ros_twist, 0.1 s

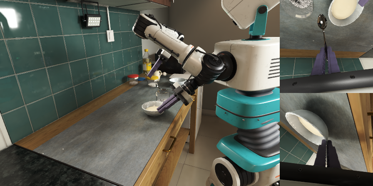R 290 332 50, 18 79 -59, -91 -9 -40, 5. L 459 315 205, 18 59 -79, -93 35 5, 8. Camera -477 681 456, 90 -28 -34, -32 -94 -6

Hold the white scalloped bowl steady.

right_twist: {linear: {x: 0.000, y: 0.000, z: 0.000}, angular: {x: 0.00, y: 0.00, z: 0.00}}
right_gripper: {position: 0.000}
left_twist: {linear: {x: 0.144, y: -0.110, z: -0.059}, angular: {x: -0.32, y: 0.04, z: -0.36}}
left_gripper: {position: 0.000}
